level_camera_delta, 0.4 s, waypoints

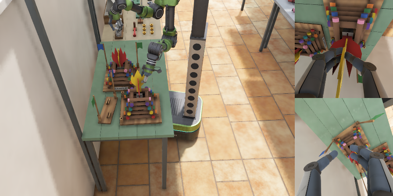R -275 991 1741, 0 100 0, 88 0 -47, 30, tips 0 -24 146, 12 23 146, -12 23 147. L -73 1101 1270, -38 92 11, -3 11 -99, 0, tips 0 8 144, 12 -8 146, -12 -8 146. Base. Camera 2203, -3 71 71, 100 4 0

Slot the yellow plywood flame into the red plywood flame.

R500500500500500500501t500501499i500500500m500500500 L500526501t500481490i500518491m500519490 B500500500
